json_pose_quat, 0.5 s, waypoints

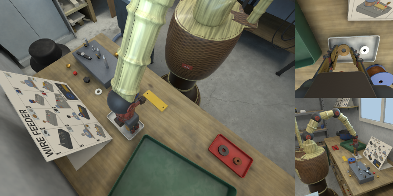R 621 -135 786, 0 0 -100, -32 -95 0, 43. Camera 748 3 1438, -40 -17 -90, -43 90 2
{"arm": {"position": [0.621, -0.135, 0.786], "rotation": [0.001, 0.987, -0.163, 0.002], "gripper": 0.043}}

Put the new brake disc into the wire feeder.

{"arm": {"position": [0.615, -0.143, 0.824], "gripper": 0.039}}
